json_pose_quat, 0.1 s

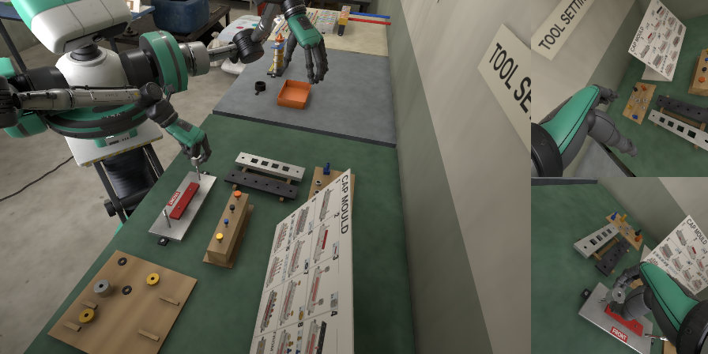R 305 158 115, 1 -2 -100, 73 68 -1, 24, tips 15 26 124, 24 65 125, 7 66 126, -10 43 56, -22 42 51. L 401 461 350, 0 0 -100, -100 0 0, 96, tips 15 12 123, 21 -106 124, 4 -106 125, -13 -107 122, -28 -104 102. Base. Camera 968 -104 702, -56 46 -70, 60 80 4
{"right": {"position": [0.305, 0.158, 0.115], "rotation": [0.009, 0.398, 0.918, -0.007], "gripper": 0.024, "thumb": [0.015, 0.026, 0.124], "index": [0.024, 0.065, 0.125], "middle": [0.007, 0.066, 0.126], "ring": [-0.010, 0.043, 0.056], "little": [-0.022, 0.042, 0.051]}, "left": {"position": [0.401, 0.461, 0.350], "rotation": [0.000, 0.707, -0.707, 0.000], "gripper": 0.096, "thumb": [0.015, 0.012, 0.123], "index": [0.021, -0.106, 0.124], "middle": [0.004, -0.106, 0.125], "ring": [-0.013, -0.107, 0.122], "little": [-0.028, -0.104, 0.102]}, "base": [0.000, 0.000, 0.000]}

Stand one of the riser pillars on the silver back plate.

{"right": {"position": [0.305, 0.158, 0.116], "gripper": 0.009, "thumb": [0.017, 0.042, 0.120], "index": [0.023, 0.057, 0.123], "middle": [0.006, 0.058, 0.123], "little": [-0.021, 0.041, 0.052]}}
